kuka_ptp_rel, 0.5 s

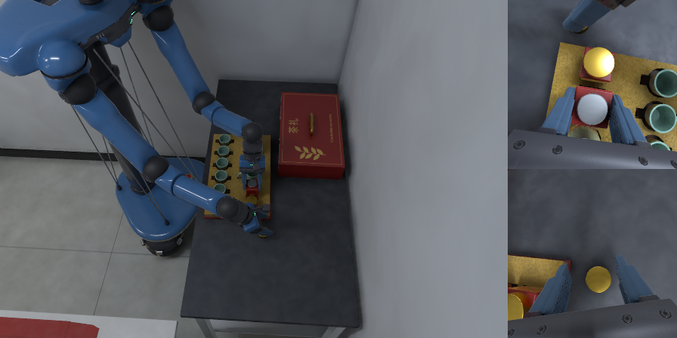R joints 5 39 63 25 -78 133, 747 -178 66, 42 39 -82, 67 -75 -1, 62. L joints -21 36 77 17 -94 142, 633 -70 96, 19 -38 -91, -89 -45 0, 47. Torso joints 617. Base. Camera 1003 -731 1313, -27 50 -82, 88 47 -1

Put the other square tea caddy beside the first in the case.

R: PTP_REL {A1 0.20, A2 -0.29, A3 -0.94, A4 0.11, A5 1.11, A6 -0.49}
L: PTP_REL {A1 -0.13, A2 -0.08, A3 -0.51, A4 -0.14, A5 0.64, A6 0.17}
L: GRIP(37.5)
